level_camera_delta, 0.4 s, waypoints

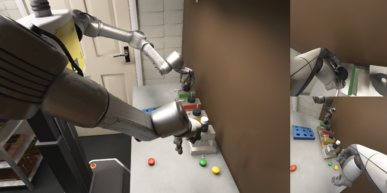R 107 515 432, 0 100 0, 68 0 73, 52, tips 13 16 134, 26 85 135, 7 85 135, -11 44 71. L 221 605 966, 0 100 -1, -72 -1 -69, 51, tips 13 -17 134, 25 -84 136, 7 -84 135, -11 -43 71. Base. Camera 1615, -4 57 82, 100 7 0

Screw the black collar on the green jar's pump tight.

R500500499500500500501t500500500i500500500m500501500r500500499 L499504499502428501487t501493500i500508500m500507500r500500500 B500500500
